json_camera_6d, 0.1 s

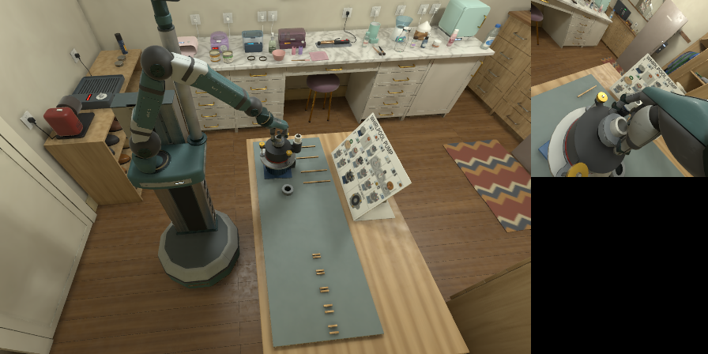R 59 -173 1197, 1 63 78, 97 -18 14, 21, tips -6 20 124, 36 69 125, 6 45 69. Base. Camera 1921, 0 -63 -78
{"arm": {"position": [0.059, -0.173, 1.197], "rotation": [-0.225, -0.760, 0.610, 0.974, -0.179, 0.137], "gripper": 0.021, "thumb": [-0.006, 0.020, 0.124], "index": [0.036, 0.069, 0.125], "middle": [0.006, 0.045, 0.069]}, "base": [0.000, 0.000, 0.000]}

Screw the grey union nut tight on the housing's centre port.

{"arm": {"position": [0.059, -0.173, 1.197], "rotation": [-0.226, -0.760, 0.609, 0.974, -0.179, 0.137], "gripper": 0.007, "thumb": [0.005, 0.030, 0.125], "index": [0.029, 0.058, 0.123], "middle": [0.006, 0.045, 0.069]}, "base": [0.000, 0.000, 0.000]}
